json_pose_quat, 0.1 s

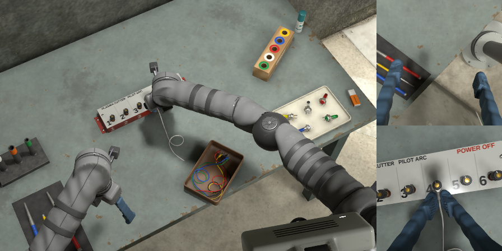R 774 -21 47, 38 1 -93, 2 -100 0, 5. L 471 255 189, 2 -3 -100, -84 -55 0, 124. Camera -113 305 1624, 43 -21 -88, -45 -89 0
{"right": {"position": [0.774, -0.021, 0.047], "rotation": [0.002, -0.981, -0.012, -0.193], "gripper": 0.005}, "left": {"position": [0.471, 0.255, 0.189], "rotation": [0.007, 0.879, -0.477, 0.016], "gripper": 0.124}}

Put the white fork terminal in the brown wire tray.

{"right": {"position": [0.757, -0.021, 0.047], "rotation": [0.004, -0.981, -0.014, -0.192], "gripper": 0.000}, "left": {"position": [0.472, 0.255, 0.189]}}
